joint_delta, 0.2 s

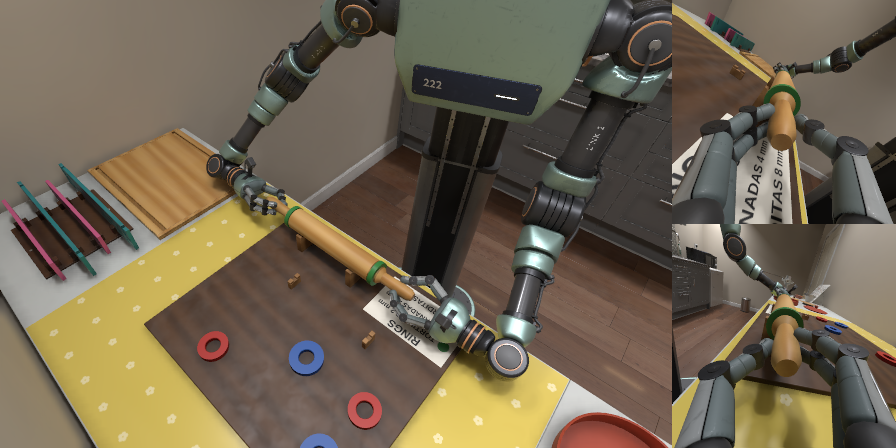R joints -22 45 52 143 -103 -64, 243 -396 70, 32 95 0, 90 -30 31, 19, tips 0 -18 144, 12 18 146, -12 17 146. L joints 10 -4 59 80 -105 13, 366 -23 73, -32 -95 0, -78 26 57, 20, tips 0 18 145, 12 -18 146, -12 -19 146. Torso joints 823. Base. Camera 860 47 767, -63 -29 -72, -40 91 -1

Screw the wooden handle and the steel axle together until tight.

R499501501502500739485t500509498i500492498m500493498 L500501501499500224485t500490496i500507498m500509497 B500500500
